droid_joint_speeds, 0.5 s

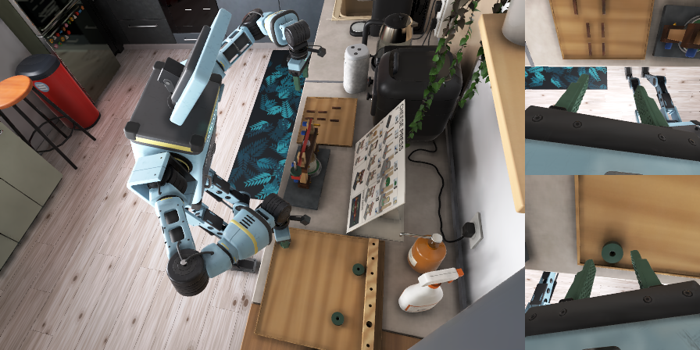R joints 123 66 -111 121 -90 80 39, 407 -319 962, 0 -1 -100, 25 -97 1, 54. L joints 129 52 -86 105 107 -105 -144, 453 268 1155, 0 0 -100, -33 -94 0, 70. Torso joints 460. Base. Camera 570 -783 2028, -21 55 -81, 98 12 -17

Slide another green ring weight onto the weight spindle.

[-0.13, -0.01, -0.04, -0.01, -0.12, -0.11, 0.02, 0.51, 0.00, 0.00, 0.00, 0.00, 0.00, 0.00, 0.00, 0.37, 0.000, 0.000, 0.000, 0.000]
